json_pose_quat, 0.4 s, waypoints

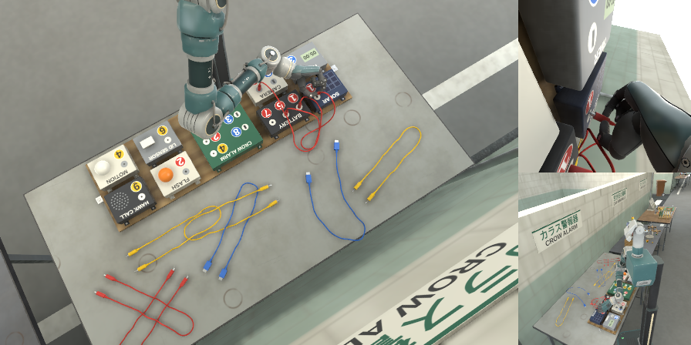R 371 -44 61, 77 -42 -48, 51 86 7, 0, tips 16 35 106, 18 55 109, 7 45 62, -10 43 56, -22 42 51. Base. Camera 412 -634 1187, -10 22 -97, 91 42 0
{"arm": {"position": [0.371, -0.044, 0.061], "rotation": [0.499, 0.246, 0.824, -0.105], "gripper": 0.000, "thumb": [0.016, 0.035, 0.106], "index": [0.018, 0.055, 0.109], "middle": [0.007, 0.045, 0.062], "ring": [-0.010, 0.043, 0.056], "little": [-0.022, 0.042, 0.051]}, "base": [0.000, 0.000, 0.000]}

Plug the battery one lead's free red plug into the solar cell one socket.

{"arm": {"position": [0.368, -0.045, 0.048], "rotation": [0.496, 0.245, 0.826, -0.107], "thumb": [0.021, 0.059, 0.091], "index": [0.024, 0.032, 0.091]}}
